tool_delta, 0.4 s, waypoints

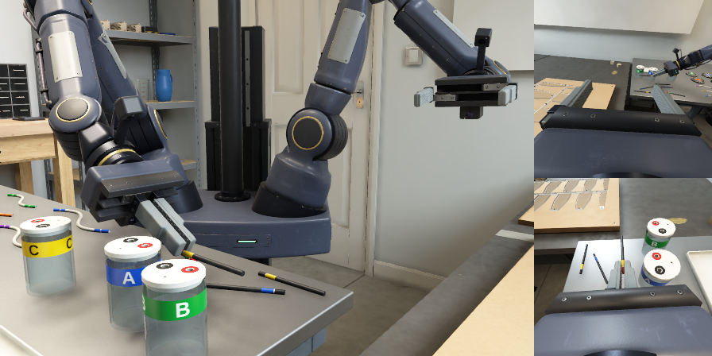R -100 176 521, 66 52 -54, -61 -4 -79, 5. L 293 24 740, -54 10 -83, -83 4 55, 110. Camera 1067, 0 19 98, 100 0 0

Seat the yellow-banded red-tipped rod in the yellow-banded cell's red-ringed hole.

R554541372510472454495 L500500500500500500500
